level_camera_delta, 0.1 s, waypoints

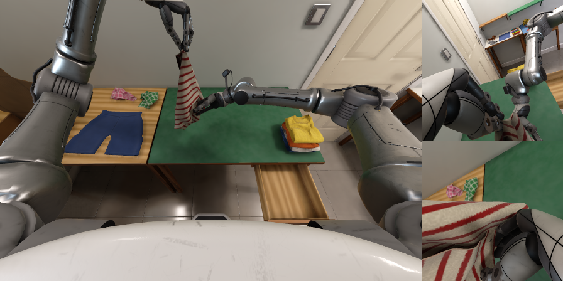R -71 456 476, -87 24 -44, -19 65 74, 24, tips 15 31 134, 25 72 135, 6 72 135, -11 71 131. L -88 211 507, 14 98 -13, -94 9 -32, 0, tips 17 -43 135, 25 -55 136, 9 -53 136, -11 -51 131. Base. Head 0 56. Camera 1497, 0 83 55, 100 0 0

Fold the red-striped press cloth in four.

R499502502501500500488t501506500i500493500m500493500r500493500 L500500500499499500501t506459478i494523489m496512493r500499500 B500500500 E501500
